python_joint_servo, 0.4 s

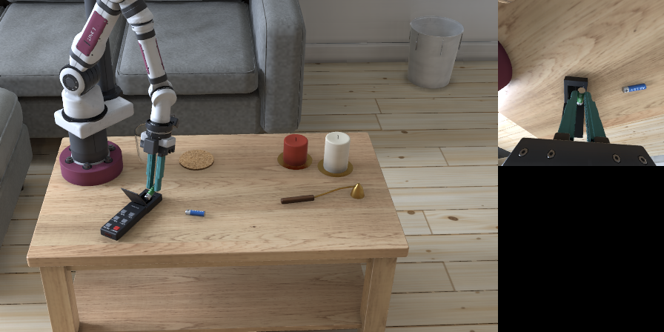R joints -19 23 143 140 -24 -34, 241 17 53, 6 -25 -97, 97 24 0, 13. Camera 1428 -952 1147, -55 62 -56, 74 67 1
arm.servo_j([-0.334, 0.407, 2.503, 2.435, -0.422, -0.586])
arm.gripper.move(0.013)

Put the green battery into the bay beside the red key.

arm.servo_j([-0.287, 0.475, 2.521, 2.193, -0.356, -0.406])
arm.gripper.move(0.009)
